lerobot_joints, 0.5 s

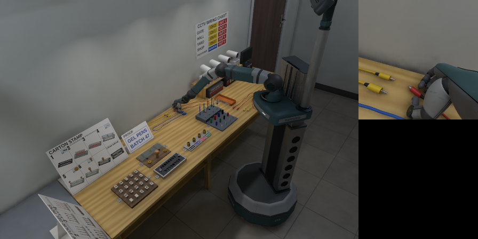R joints 45 81 60 -4 35, 606 -495 0, 37 12 -92, 31 -95 0, 13, tips 17 27 106, 17 66 108, 6 44 74. Torso joints 719. Base. Camera 914 1293 1243, -15 -79 -59, -97 23 -6
{"j1.pos": 44.7, "j2.pos": 81.0, "j3.pos": 60.3, "j4.pos": -4.0, "j5.pos": 34.8, "grip.pos": 14, "thumb_x.pos": 17.2, "thumb_y.pos": 27.0, "thumb_z.pos": 106.5, "index_x.pos": 17.3, "index_y.pos": 66.2, "index_z.pos": 107.6, "middle_x.pos": 6.2, "middle_y.pos": 43.7, "middle_z.pos": 74.1, "t1.pos": 718.7, "forward.pos": 0.0, "left.pos": 0.0, "turn_left.pos": 0.0}

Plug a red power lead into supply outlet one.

{"j1.pos": 44.7, "j2.pos": 81.3, "j3.pos": 59.8, "j4.pos": -3.5, "j5.pos": 35.1, "grip.pos": 5, "thumb_x.pos": 17.2, "thumb_y.pos": 32.0, "thumb_z.pos": 106.5, "index_x.pos": 17.7, "index_y.pos": 58.0, "index_z.pos": 107.7, "middle_x.pos": 6.5, "middle_y.pos": 43.2, "middle_z.pos": 74.8, "t1.pos": 718.6, "forward.pos": 0.0, "left.pos": 0.0, "turn_left.pos": 0.0}
